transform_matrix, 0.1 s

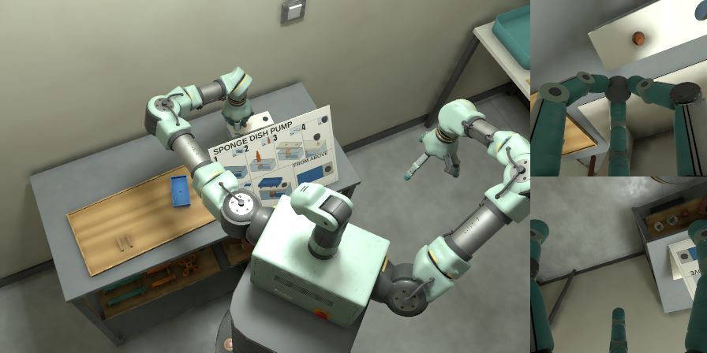R 483 -173 1140, 0 0 -100, 0 100 0, 142, tips 0 -82 147, 71 41 147, -71 41 147. L 468 441 934, 1 0 -100, 83 -55 1, 21, tips 0 18 145, 17 -10 145, -15 -9 144. Base. Camera -441 -21 2477, 44 17 -88, 43 -90 4
right matrix: -1.000 0.000 -0.001 0.483 0.000 1.000 -0.002 -0.173 0.001 -0.002 -1.000 1.140; gripper: 0.142; thumb: 0.000 -0.082 0.147; index: 0.071 0.041 0.147; middle: -0.071 0.041 0.147
left matrix: 0.553 0.833 0.010 0.468 0.833 -0.553 -0.001 0.441 0.005 0.009 -1.000 0.934; gripper: 0.021; thumb: 0.000 0.018 0.145; index: 0.017 -0.010 0.145; middle: -0.015 -0.009 0.144
base: 0.000 0.000 0.000

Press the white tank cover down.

right matrix: -1.000 0.000 -0.002 0.482 0.000 1.000 -0.002 -0.173 0.002 -0.002 -1.000 1.140
left matrix: 0.617 0.787 0.017 0.528 0.787 -0.617 -0.005 0.410 0.006 0.017 -1.000 0.930; gripper: 0.006; thumb: 0.000 -0.007 0.129; index: -0.015 0.011 0.119; middle: 0.017 0.009 0.120
